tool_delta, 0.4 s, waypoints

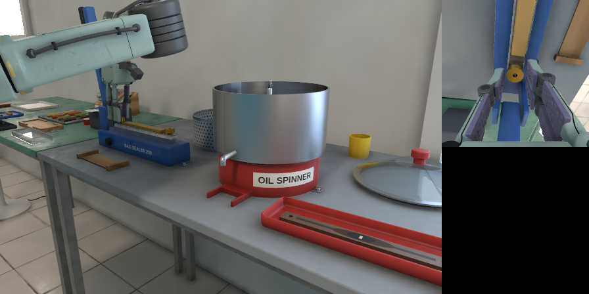R -301 184 983, -10 99 6, -54 0 -84, 30. Base. Camera 1048, 0 29 96, 100 2 0

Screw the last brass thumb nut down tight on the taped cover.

R500499500491500415470 B500500500
